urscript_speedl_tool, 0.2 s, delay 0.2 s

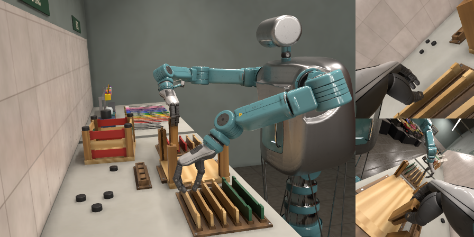R -31 294 1430, -1 100 0, 22 0 -98, 26, tips 15 25 124, 21 65 126, 4 66 125. L 12 405 997, -10 99 -2, 98 10 17, 18, tips 15 -30 124, 21 -63 125, 4 -63 125. Base. Camera 1338, -1 19 98, 100 5 0

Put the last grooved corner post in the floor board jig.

speedl(in_tool([0.159, 0.013, 0.006, 0.00, 0.00, -1.62]), a=5) # right
rq_move(225) # right
set_thumb([0.000, 0.000, 0.000]) # right
set_index([0.000, 0.000, 0.000]) # right
set_middle([0.000, 0.000, 0.000]) # right
speedl(in_tool([0.000, 0.000, 0.000, 0.00, 0.00, 0.00]), a=5) # left
rq_move(209) # left
set_thumb([0.000, 0.000, 0.000]) # left
set_index([0.000, 0.000, 0.000]) # left
set_middle([0.000, 0.000, 0.000]) # left
set_base([0.000, 0.000, 0.00])
